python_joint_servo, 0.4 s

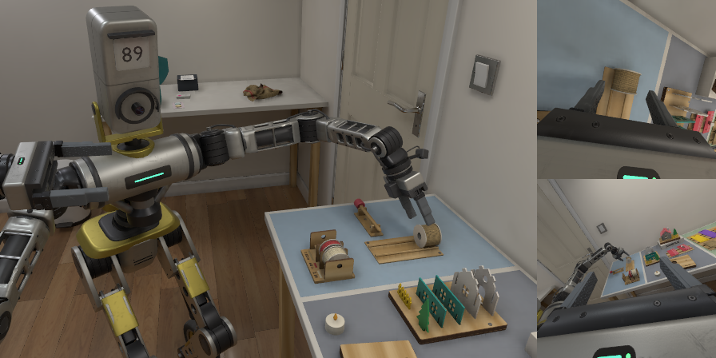R joints 61 37 7 116 -78 84 12, 385 -176 355, 40 92 -7, 89 -40 -20, 110. L joints 106 69 -96 79 -103 74 78, 553 503 81, 46 20 -86, 83 -44 34, 73. Torso joints 229. Base. Camera 997 -333 626, -70 56 -45, 63 78 -1
right.servo_j([1.066, 0.638, 0.131, 2.018, -1.354, 1.464, 0.203])
right.gripper.move(0.110)
left.servo_j([1.841, 1.196, -1.683, 1.376, -1.802, 1.288, 1.356])
left.gripper.move(0.073)
torso.move(0.229)
base.move(0.000, 0.000, 0.000)

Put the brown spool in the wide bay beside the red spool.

right.servo_j([1.066, 0.638, 0.131, 2.018, -1.354, 1.463, 0.202])
left.servo_j([1.861, 1.188, -1.744, 1.361, -1.787, 1.246, 1.355])
